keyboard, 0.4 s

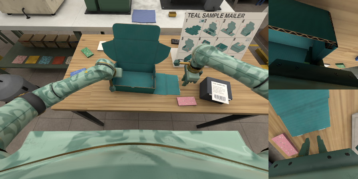R 295 507 322, 5 100 0, 15 0 99, 26. L -115 504 378, 4 84 54, -100 0 8, 9. Base. Head 0 62. Camera 1389, 0 88 47, 100 0 0

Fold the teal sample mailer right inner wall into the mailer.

R> f20 w1 L> x9
